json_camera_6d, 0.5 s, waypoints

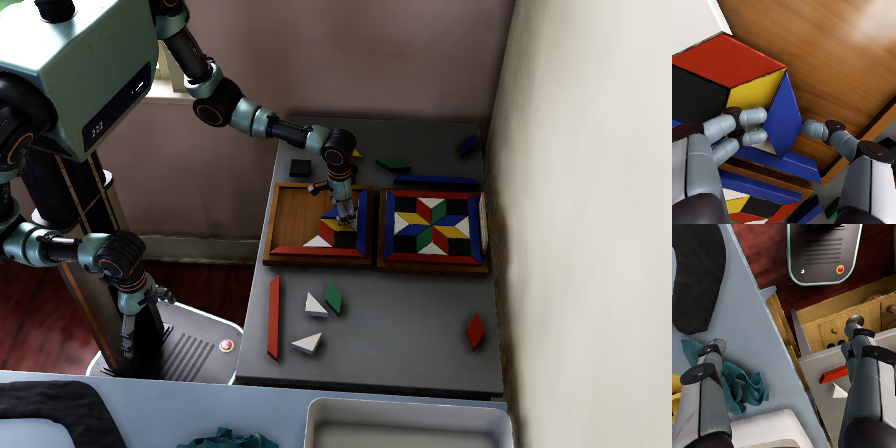R -393 209 1457, 1 66 76, 39 -70 60, 126, tips 0 -75 146, 12 74 147, -12 74 147. L 9 -28 1836, 1 65 76, -34 -71 62, 34, tips 0 27 129, 12 -24 131, -12 -24 130. Base. Camera 1402, -1 -66 -75
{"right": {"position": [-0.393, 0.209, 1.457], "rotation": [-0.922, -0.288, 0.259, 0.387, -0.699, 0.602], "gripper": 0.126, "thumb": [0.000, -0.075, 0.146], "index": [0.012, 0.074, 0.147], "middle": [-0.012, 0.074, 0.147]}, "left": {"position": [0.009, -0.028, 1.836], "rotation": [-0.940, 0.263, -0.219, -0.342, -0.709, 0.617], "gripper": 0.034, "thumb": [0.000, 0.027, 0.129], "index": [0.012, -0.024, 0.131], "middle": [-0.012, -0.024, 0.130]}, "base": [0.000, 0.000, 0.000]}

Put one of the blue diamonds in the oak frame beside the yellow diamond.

{"right": {"position": [-0.393, 0.209, 1.457], "rotation": [-0.922, -0.287, 0.260, 0.387, -0.698, 0.602], "gripper": 0.126, "thumb": [0.000, -0.075, 0.146], "index": [0.012, 0.074, 0.147], "middle": [-0.012, 0.074, 0.147]}, "left": {"position": [0.010, -0.026, 1.835], "rotation": [-0.940, 0.263, -0.219, -0.342, -0.708, 0.618], "gripper": 0.019, "thumb": [0.000, 0.026, 0.129], "index": [0.012, -0.024, 0.130], "middle": [-0.012, -0.023, 0.130]}, "base": [0.000, 0.000, 0.000]}
